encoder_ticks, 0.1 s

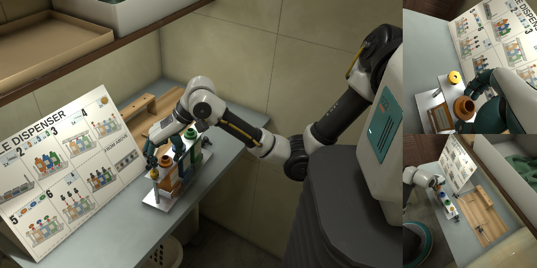R joints 17 3 110 12 -91 -13, 498 -212 138, 0 0 -100, 96 29 0, 42, tips 16 18 124, 24 76 125, 6 75 125, -10 43 56, -22 42 51. Torso joints 450. Base. Camera 339 487 808, 6 -77 -63, -100 -8 0
2238,2079,3302,2189,1016,1905,42,16,18,124,24,76,125,6,75,125,-10,43,56,-22,42,51,450,0,0,2048

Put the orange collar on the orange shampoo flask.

2237,2079,3302,2189,1017,1905,52,16,12,124,24,81,125,6,79,125,-10,41,62,-21,40,57,450,0,0,2048
